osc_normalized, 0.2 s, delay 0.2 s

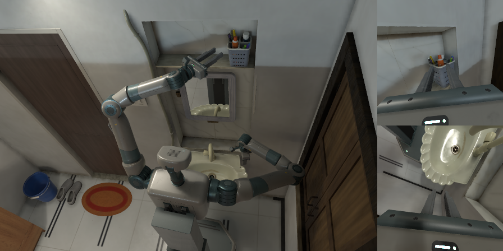R 470 -280 1063, 0 0 -100, 95 31 0, 27. L 584 -117 1899, 81 -58 -4, -58 -81 -1, 39. Base. Camera -476 -379 2827, 54 25 -80, 24 -96 -14

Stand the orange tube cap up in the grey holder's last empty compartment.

[0.000, 0.000, 0.000, 0.000, 0.000, 0.000, 0.58, 0.000, 0.000, 0.000, 0.000, 0.000, 0.000, 0.39, 0.000, 0.000, 0.000]
